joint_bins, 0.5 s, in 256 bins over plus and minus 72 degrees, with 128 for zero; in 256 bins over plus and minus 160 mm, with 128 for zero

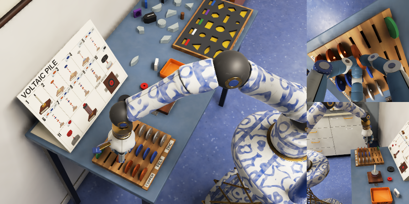R joints -46 47 4 80 -6 48 93, 439 429 91, 7 5 -100, 76 -65 2, 1, tips 0 -8 145, 10 5 146, -6 1 145. Torso joints 570. Base. Camera -32 725 1171, 42 -40 -82, -69 -72 0

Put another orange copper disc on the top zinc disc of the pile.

156 99 134 180 122 60 100 1 128 128 128 128 128 128 128 128 128 128 128 128 128
